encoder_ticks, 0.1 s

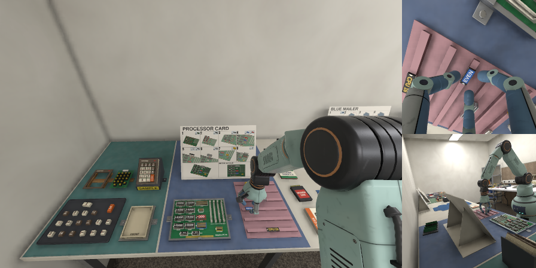R joints 4 26 111 1 35 -4, 435 -31 36, -1 0 -100, 100 -1 -1, 33, tips 0 -24 147, 21 12 147, -22 12 147. Torso joints 246. Base. Camera 63 207 690, 83 -3 -56, -4 -100 0
2092,2341,3309,2062,2444,1997,33,0,-24,147,21,12,147,-22,12,147,246,0,0,2048

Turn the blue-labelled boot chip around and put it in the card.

2091,2360,3308,2062,2426,2000,33,0,-24,147,21,12,146,-22,12,146,246,0,0,2048
